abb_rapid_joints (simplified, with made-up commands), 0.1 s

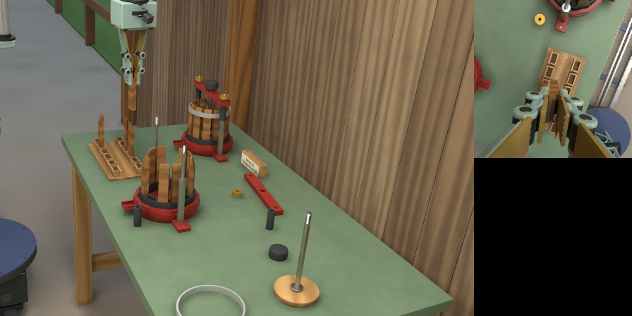R joints -26 32 116 2 33 36, 626 294 326, -2 2 -100, -22 -98 -1, 13. Torso joints 239. Base. Camera 1955 -819 832, -57 72 -40, 76 65 9
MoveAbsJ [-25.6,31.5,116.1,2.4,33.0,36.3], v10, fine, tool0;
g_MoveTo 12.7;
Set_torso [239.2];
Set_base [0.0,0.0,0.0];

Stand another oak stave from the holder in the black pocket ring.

MoveAbsJ [-21.9,33.4,111.6,0.2,34.6,30.5], v400, fine, tool0;
g_MoveTo 0.0;
